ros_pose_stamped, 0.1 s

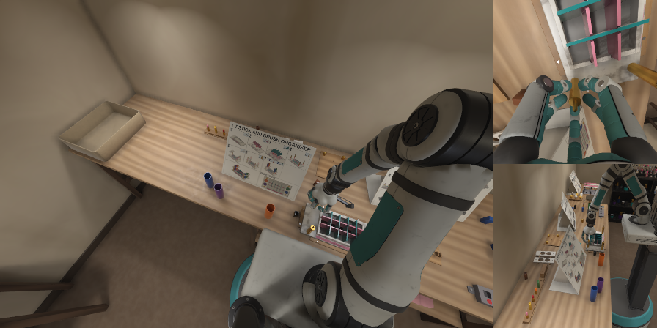R 420 17 878, 0 0 -100, -35 94 -1, 28, tips 0 -22 147, 21 -7 147, 13 18 147, -13 18 146, -21 -7 147. Base. Camera 8 213 1676, 52 20 -83, 36 -93 0
pose: {position: {x: 0.4199, y: 0.0172, z: 0.8777}, orientation: {x: -0.178, y: 0.984, z: -0.003, w: 0.001}}
gripper: {position: 0.0282}
thumb: {thumb_x: 0.0000, thumb_y: -0.0220, thumb_z: 0.1466}
index: {index_x: 0.0214, index_y: -0.0073, index_z: 0.1468}
middle: {middle_x: 0.0127, middle_y: 0.0180, middle_z: 0.1467}
ring: {ring_x: -0.0133, ring_y: 0.0179, ring_z: 0.1465}
little: {little_x: -0.0211, little_y: -0.0067, little_z: 0.1466}
base: {forward: 0.0000, left: 0.0000, turn_left: 0.000}

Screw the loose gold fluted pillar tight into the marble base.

pose: {position: {x: 0.4207, y: 0.0171, z: 0.8776}, orientation: {x: -0.195, y: 0.981, z: -0.001, w: 0.000}}
gripper: {position: 0.0280}
thumb: {thumb_x: 0.0000, thumb_y: -0.0223, thumb_z: 0.1467}
index: {index_x: 0.0218, index_y: -0.0076, index_z: 0.1460}
middle: {middle_x: 0.0128, middle_y: 0.0178, middle_z: 0.1469}
ring: {ring_x: -0.0133, ring_y: 0.0181, ring_z: 0.1462}
little: {little_x: -0.0210, little_y: -0.0066, little_z: 0.1466}
base: {forward: -0.0002, left: -0.0001, turn_left: 0.000}
